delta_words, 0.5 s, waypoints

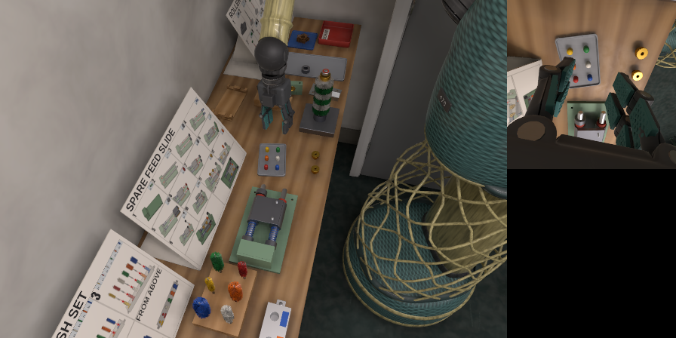R 29 869 784, 6 99 -14, 89 -12 -44, 53. Base. Camera 1021, -4 82 58, 100 5 0

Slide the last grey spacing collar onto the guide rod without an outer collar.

R right 55 up 2 away 177 tipaway 24 cw 11 tipright 19 B500500500
